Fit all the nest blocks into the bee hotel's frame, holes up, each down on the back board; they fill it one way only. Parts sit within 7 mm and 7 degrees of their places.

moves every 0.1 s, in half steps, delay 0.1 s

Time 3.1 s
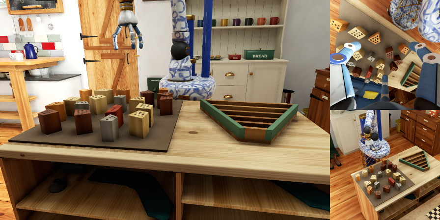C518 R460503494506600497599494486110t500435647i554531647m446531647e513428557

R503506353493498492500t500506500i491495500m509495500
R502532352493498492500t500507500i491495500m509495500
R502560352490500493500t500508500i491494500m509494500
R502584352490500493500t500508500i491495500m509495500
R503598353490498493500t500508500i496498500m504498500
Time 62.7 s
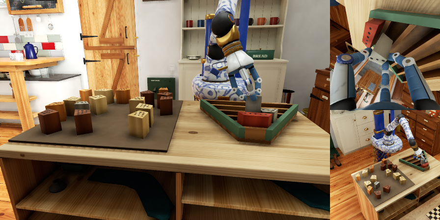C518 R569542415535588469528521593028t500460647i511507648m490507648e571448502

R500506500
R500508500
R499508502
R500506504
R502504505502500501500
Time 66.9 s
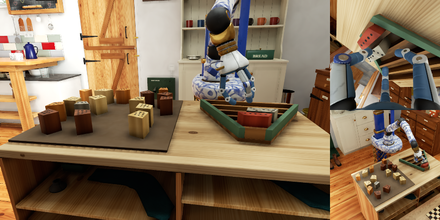C518 R558543414532594485481521596057t500460646i530518647m470518647e566455495

R425500511479408527500
R425498511482408527500
R427498510483408525500
R427500510486406522500
R425500511489404521500
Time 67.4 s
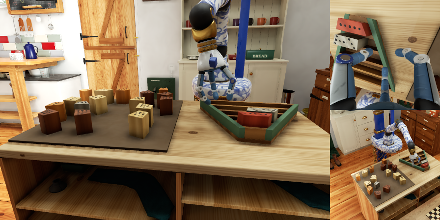C518 R538543418519598492411521541058t500460647i531518647m469518647e557458494

R425500511492404520500
R427500512494404520500
R425500511497404519500
R426498509498404517500
R427500510501404516500
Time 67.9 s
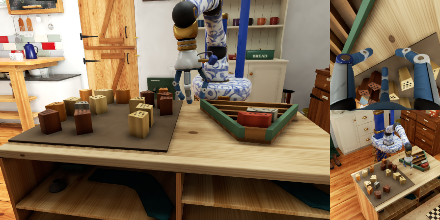C518 R517543421506600499412505453058t500460647i531518647m469518647e547463493

R427500512503402515500
R425500511507402513500
R425500511510404512500
R432500510511412510500
R444500509512424508500
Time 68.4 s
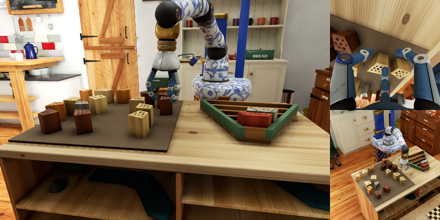C518 R496543424493600505481504402058t500460647i531518647m469518647e538470492

R461500507509446505500
R476500503505468503500
R488500501
hold
R500500500499500502500
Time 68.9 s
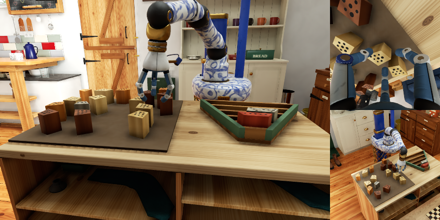C518 R490543425489599508509509401058t500460647i531518647m469518647e536474491

hold
R502498501500500500500
hold
hold
R500500500 B500495500
B500486500
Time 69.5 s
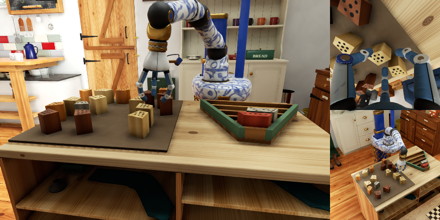C518 R490543425489599508509509401058t500460647i531518647m469518647e535473492

B500477500
B500469500
B500461501
B500454501
B500449500
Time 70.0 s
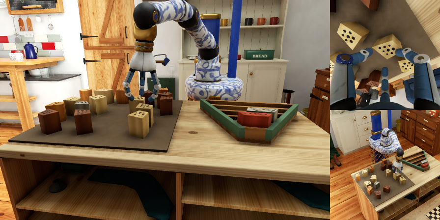C518 R472543428489599508509509401058t500460647i531518647m469518647e517474495

B500445500
B500443501
B500444501
B500446501
B500450500
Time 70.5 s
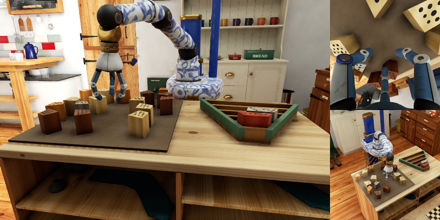C518 R443543433489599507509509401058t500460647i531518647m469518647e488474499

B500455500
B500462501
B500470501
B500479500
B500488500
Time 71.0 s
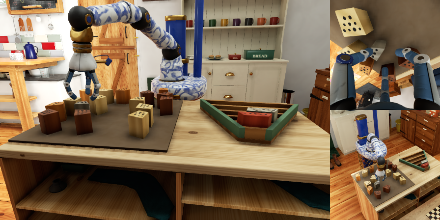C518 R425543435489599507509509401058t500460647i531518647m469518647e470474502

hold
hold
hold
hold
Rt500489500i491495500m509495500
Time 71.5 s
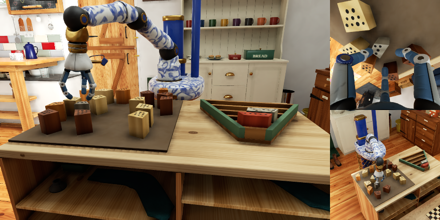C518 R423543436489599507509509401058t500460647i531518647m469518647e469474503

Ri491495501m509495501
Ri491495501m509495501
Ri490495500m510494500
Ri491495499m508495499
hold
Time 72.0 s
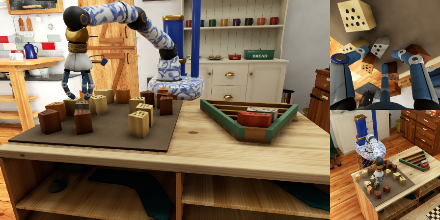C518 R423543436489599507509509401045t500450647i518511647m482510647e469474502

hold
hold
hold
R493510501
R487522503
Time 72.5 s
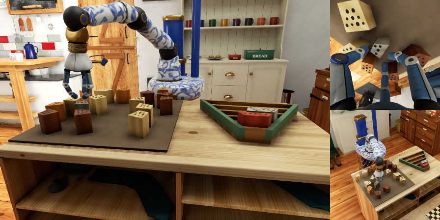C518 R422544436489599507509509401041t500450647i515508647m484509647e468474502

R490524502
R497520501
R500522500
R500526500
R501524503
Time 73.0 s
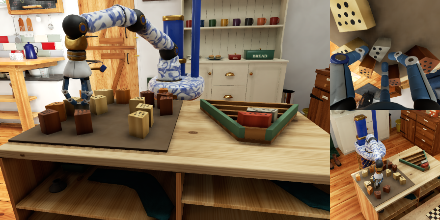C518 R422550436489599508509509401041t500450647i515508647m484509647e467476502

R500518504
R499508506
R499502506
R500500504
hold
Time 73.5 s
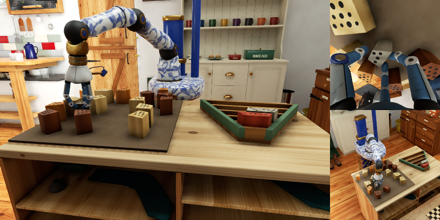C518 R422553437489599507510508401041t500450647i515508647m484509647e467475502

hold
hold
Rt500515500
R500500500
hold
Rt500508499
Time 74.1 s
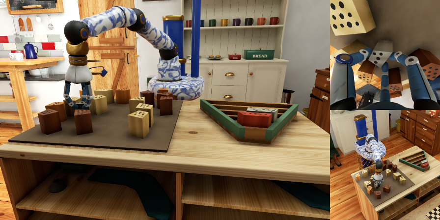C518 R422553437489599507509509401034t500460647i515510647m485510647e467475502

Rt500511498m501498499
Rt500514497i501497499m502497499
Rt500516496i501496499m502495498
Rt500517496i501493499m502492498
Rt500517495i501491498m502489497
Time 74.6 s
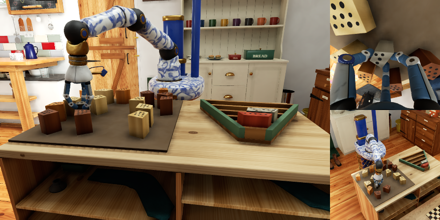C518 R421553437489599508509509401033t500464647i516511647m485512647e467475502

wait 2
R515480497500492500500
R537454494502478501500
R567422492502460501500
R597404487502442501500
R619418483502428501500
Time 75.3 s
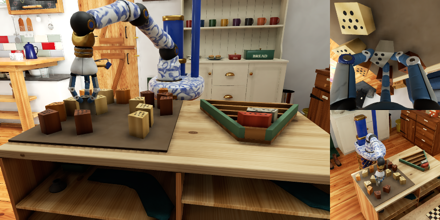C518 R432541435487599505531509405033t500464647i516511647m485512647e475463506

R634446479504420502500
R639474479504418502500
R640492477504418502500
R640498477504418502500
R642500478502416501500
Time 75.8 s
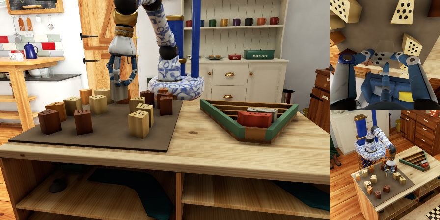C518 R468531429483599497587513453033t500464647i516511647m485512647e489452511

R642500478502416501500
R642500478499418502500
R643500479499418502500
R645498480499418502500
R646500478499418502500
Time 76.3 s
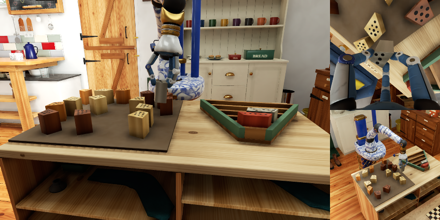C518 R508531423488598486594516529033t500464647i516511647m486512647e500452509

R646500478497418501500
R645500480497418501500
R642500483497420501500
R622502486496432498500
R596508489496446498500
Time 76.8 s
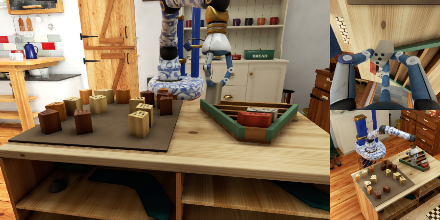C518 R550532417501598480543518589033t500464647i516511647m485512647e511461501

R560524493498466499500
R530540495498482499500
R510536498
R502524501
R499516502
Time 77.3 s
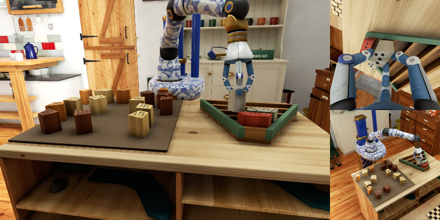C518 R559539416505598480527518595033t500464647i516511647m486512647e515466498

R498510499
R498506499
hold
hold
hold
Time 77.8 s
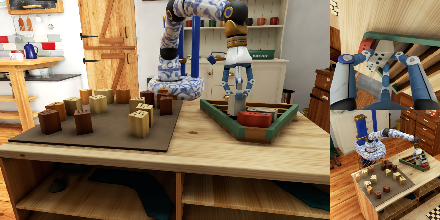C518 R559541416505598479527519594033t500464647i516511647m486512647e514466498

R502500501
R505502498
R509504496499502502500
R506506496
R501504498
R500506500
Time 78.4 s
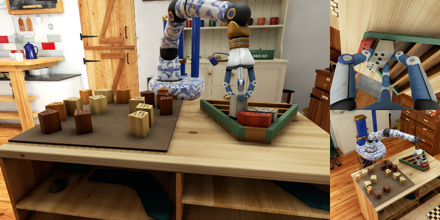C518 R560542415504598479528519594033t500464647i516511647m486512647e516468497

R500508500
R501508503
R499504506
R500502504
R499504502503500499500
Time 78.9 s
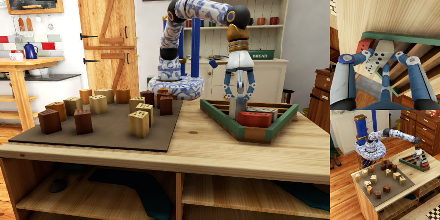C518 R560544416504598479528519594033t500464647i516511647m486512647e516467497

R499506497505500498500
R497508492508500497500
R498508490511500497500
R497508492511500497500
R496508494508500497500
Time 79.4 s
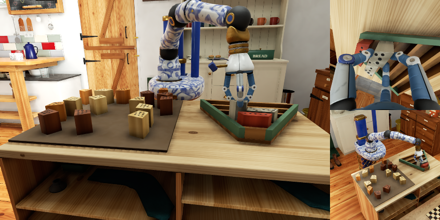C518 R560547414507599488528510595033t500464647i516511647m486512647e517474494

R498510495508500497500
R498510495507500499500
R500510496505500498500
R498510499
R498510499
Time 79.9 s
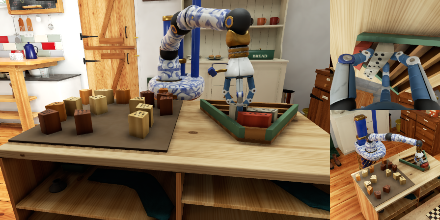C518 R560549414508599493528505596033t500464647i516511647m486512647e519481491

R500510500
R500510500
R498508499
R498504499t500500499i499497500m499496500
Ri498494500m499493500
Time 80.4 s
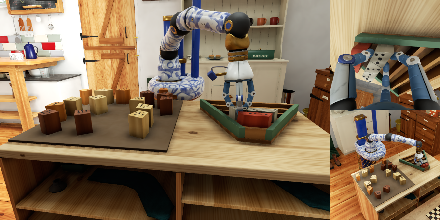C518 R560551414508599492528505596033t500464647i516511647m485512647e518481491

Ri497492500m499490499
R499502497t500502500i497489499m499487498
Rt500505500i497488498m499486497
R499500497t500507500i498488496m500486496
hold
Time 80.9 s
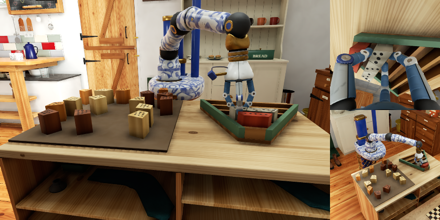C518 R560551414508599492528505596033t500460648i514508648m484508647e518480491

hold
hold
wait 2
R496502494t500509497i509505499m491505499
Rt500512496i507504499m493504499
Rt500515494i508504498m492504498
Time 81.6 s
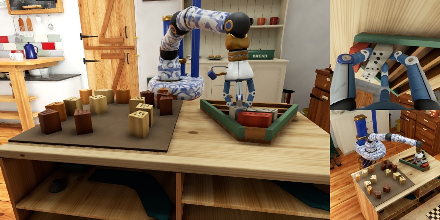C518 R559551414508599492528505596038t500463647i518512646m481512646e518481491

Rt500514495i509501498m491501498
Ri512499498m488499498
Rt500509498i517497500m484497499
Rt500506501i522498502m479497501
Rt500494503i509504503m492506503
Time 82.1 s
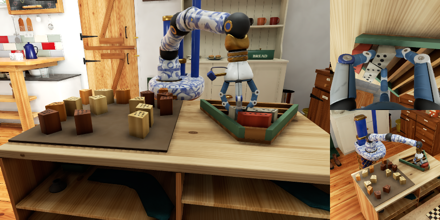C518 R559551413508599492529505596057t500468645i536515646m464514644e518481491

Rt500490504i503507503m498511503
Rt500487503i496506502m504512503
Rt500488502i496501500m504503501
Rt500491499m502497499
R497498496t500494498m501494499
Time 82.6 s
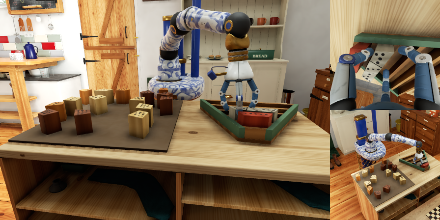C518 R560551414508599492528505596067t500461648i537520648m463524648e518480491

R495482497500502500500t500498496
R486462497500506500500t500500497
R461462502502516501500t500504498
R433472508503530504500t500505501m501500500
R399484513504544505500t500503502i499500499
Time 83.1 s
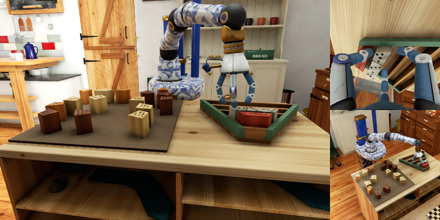C518 R551544414506599492541505591064t500463644i536520648m463520647e514474493

R375494516504556505500m501501500
R361498516504562506500t500500501i500501499
R358498517504564506500
R358500517502564505500
R357500516501566507500
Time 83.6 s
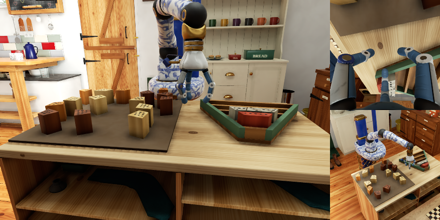C518 R514544419497600493583506555063t500464646i536520647m464521647e497462500

R358500517498566508500
R358500517498564508500
R358500519496564507500
R358498517494564508500
R358498517494564508500
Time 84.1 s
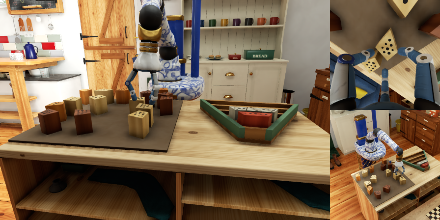C518 R475544424487599494599513496063t500464646i536521647m464521647e487458506

R358500515492564507500
R357502516491564509500
R357500516489564508500
R358498517486562509500
R358500517486562509500
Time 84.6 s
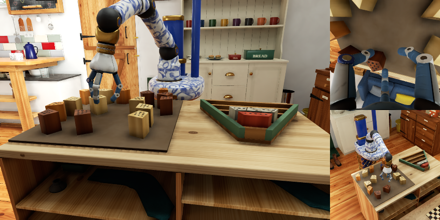C518 R436544429478597496578515439063t500464646i536521647m464521647e476463506

R358500517486562511500
R364502515486560511500
R385500513486550509500
R414500510488538505500
R447504507493522505500
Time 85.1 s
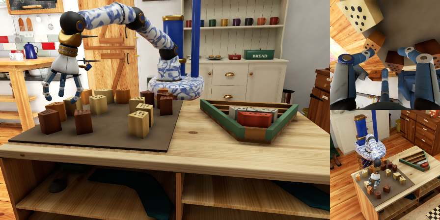C518 R403544433470595498537509408063t500464646i536521647m464521647e465476503

R474508502495510504500
R491508500
R497506501
R500504500500500500500
hold
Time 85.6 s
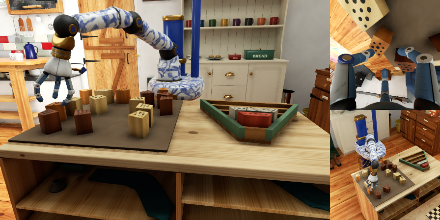C518 R400546433468595497533508406063t500464646i536521647m464521647e463478503

hold
hold
Rt500477500i490495501m510494501
Rt500476501i493496503m507496503
Rt500480500i493496503m507496503
Ri492495501m509495501
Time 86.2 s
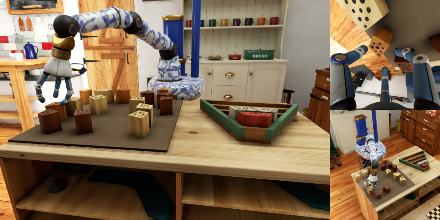C518 R400546433468595497533508406068t500442647i530517649m470517649e463478503

Ri490494500m511494499
Ri489493499m512493498
Ri489494499m512493498
Ri489494498m510494498
hold
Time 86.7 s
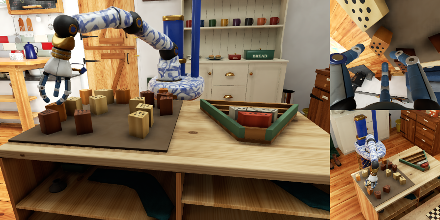C518 R400546433468595497533508406046t500441647i515509648m486508648e463478503

Ri495497498
hold
hold
R500508500
R501516503
R501524503
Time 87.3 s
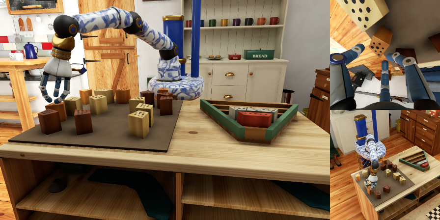C518 R400547433468595497533508406040t500441647i511506646m489506647e463478503

R501526503
R499526502
R498520504
R498512504
R499504506
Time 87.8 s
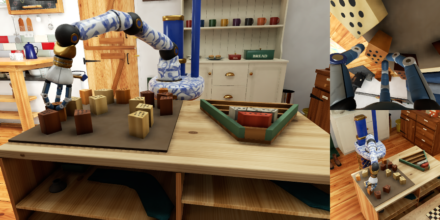C518 R399553434468595497533508406040t500441647i511506646m489506647e463479503

hold
hold
hold
Rt500513500
Rt500514500
hold
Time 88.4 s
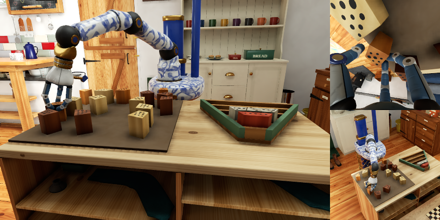C518 R399553435468595497533508406036t500446647i511506646m489506647e463478503

Rt500507499
Rt500510499i499499500m501498499
Rt500513498i499497500m501497499
Rt500515498i499496500m502495498
Rt500516497i498494499m502493497
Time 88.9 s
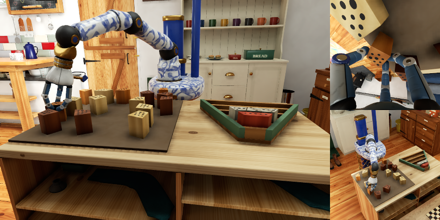C518 R399553435468595497533508406032t500454647i510508647m490508647e463478503

Rt500516497i498491498m502491497
Rt500517497i498489497m502489496
hold
hold
R514480498500494500500
